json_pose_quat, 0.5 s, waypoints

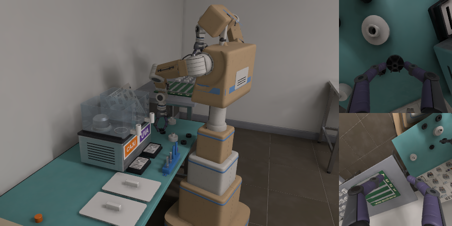R 349 -330 474, 9 -2 -100, 30 95 1, 52, tips 0 -35 146, 0 34 146. L 374 79 68, 1 0 -100, 26 97 0, 37, tips 0 26 146, 0 -27 146. Base. Camera -625 1471 868, 52 -77 -37, -82 -57 3
{"right": {"position": [0.349, -0.330, 0.474], "rotation": [0.044, 0.151, 0.988, -0.003], "gripper": 0.052, "thumb": [0.000, -0.035, 0.146], "index": [0.000, 0.034, 0.146]}, "left": {"position": [0.374, 0.079, 0.068], "rotation": [0.004, 0.129, 0.992, 0.000], "gripper": 0.037, "thumb": [0.000, 0.026, 0.146], "index": [0.000, -0.027, 0.146]}, "base": [0.000, 0.000, 0.000]}

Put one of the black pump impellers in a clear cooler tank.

{"right": {"position": [0.350, -0.330, 0.474], "rotation": [0.045, 0.151, 0.988, -0.004]}, "left": {"position": [0.342, 0.055, 0.163], "rotation": [0.000, 0.477, 0.879, -0.001], "gripper": 0.022, "thumb": [0.000, 0.021, 0.145], "index": [0.000, -0.019, 0.144]}}
